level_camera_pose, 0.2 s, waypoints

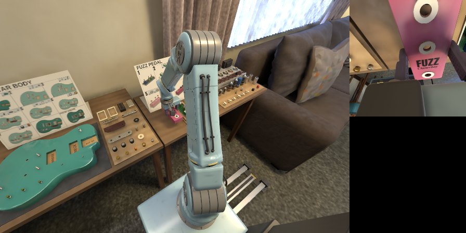R -43 574 562, 0 100 -1, 84 1 54, 57. Camera 1447, 0 73 68, 100 0 0
R489643391500600499584501554057

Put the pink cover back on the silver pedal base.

R500637397500600499584501554049
